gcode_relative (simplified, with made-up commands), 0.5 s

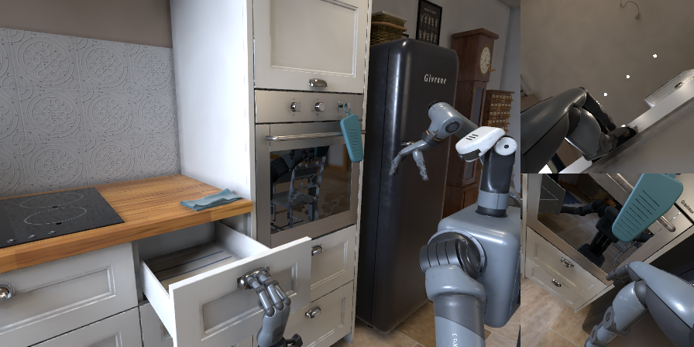R 343 -130 977, 0 0 -100, 100 0 0, 96, tips 17 -13 122, 29 106 123, 6 107 125, -18 107 121. L 310 575 836, 75 1 67, 67 -1 -75, 3, tips 17 -29 122, 24 -48 124, 6 -49 122, -13 -49 121. Camera -193 946 1201, 79 -58 -19, -60 -80 -1

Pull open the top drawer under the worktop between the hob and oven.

T1 G91 G1 X0.1 Y0.0 Z0.0
T2 G91 G1 X-6.4 Y0.5 Z-24.0 A0.0 B0.0 C0.0 S32.7
T2 M100 (thumb) -0.2 16.0 1.0
T2 M100 (index) 2.0 -23.9 -0.3
T2 M100 (middle) 0.0 -20.0 1.2
T2 M100 (ring) -2.0 -21.2 0.1
